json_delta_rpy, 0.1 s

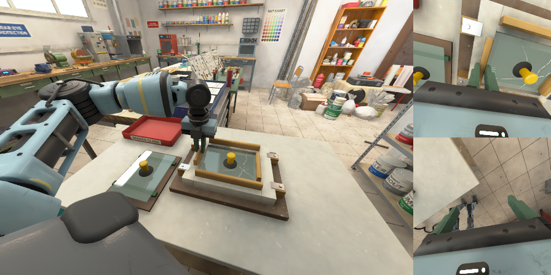R 428 -349 197, 0 0 -100, 0 -100 0, 110. L 500 295 92, 0 0 -100, 34 -94 0, 12. Base. Camera 192 50 428, 66 46 -59, 57 -82 0

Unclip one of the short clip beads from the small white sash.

{"left": {"position": {"x": 0.2, "y": 1.2, "z": -2.8}, "grip": 0.00}}
